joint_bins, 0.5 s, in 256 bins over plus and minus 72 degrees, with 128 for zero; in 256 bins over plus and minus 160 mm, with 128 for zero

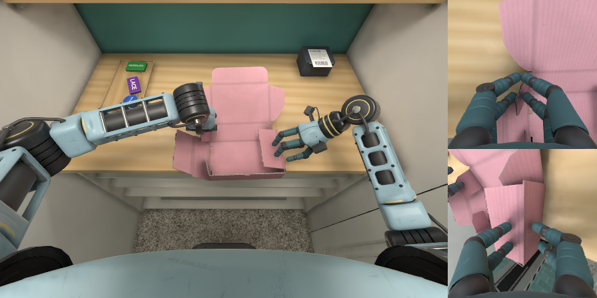R joints 8 32 -6 108 -108 98 -68, 417 -179 68, -2 62 -79, 3 -78 -62, 30, tips 19 -24 130, 19 23 130, -19 34 131, -19 -23 130. L joints 62 30 -80 105 -140 83 -17, 511 63 79, 45 -2 -89, -1 -100 1, 0, tips 19 5 131, 19 -10 132, -19 -16 131, -19 7 131. Torso joints 762. Base. Head 0 60. Camera 120 -1 585, 50 0 -86, 0 -100 0

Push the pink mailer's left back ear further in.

128 128 128 128 128 128 128 39 128 133 127 128 119 126 128 120 127 128 136 126 128 122 119 135 111 141 140 1 128 124 127 128 131 126 128 133 126 128 126 126 128 128 128 128 128 128
